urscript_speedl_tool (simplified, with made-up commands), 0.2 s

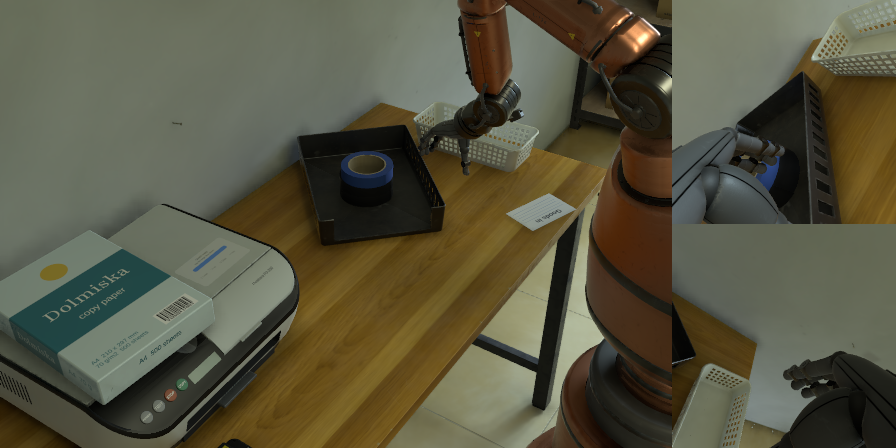R 274 669 1586, 0 100 0, -47 0 88, 81, tips 13 -10 103, 18 89 104, 3 90 105, -11 90 102. L 198 844 1399, -5 100 6, 64 8 -76, 81, tips 13 11 103, 17 -89 104, 4 -90 105, -10 -90 102. Camera 962, -2 58 81, 100 3 0

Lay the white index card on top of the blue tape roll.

right: speedl(in_tool([0.000, 0.000, 0.000, 0.00, 0.00, 0.00]), a=5)
right: rq_move(0)
right: set_thumb([0.000, 0.000, 0.000])
right: set_index([0.000, 0.000, 0.000])
right: set_middle([0.000, 0.000, 0.000])
right: set_ring([0.000, 0.000, 0.000])
left: speedl(in_tool([0.132, 0.180, -0.013, -0.07, -0.02, 0.08]), a=5)
left: rq_move(0)
left: set_thumb([0.000, 0.000, 0.000])
left: set_index([0.000, 0.000, 0.000])
left: set_middle([0.000, 0.000, 0.000])
left: set_ring([0.000, 0.000, 0.000])
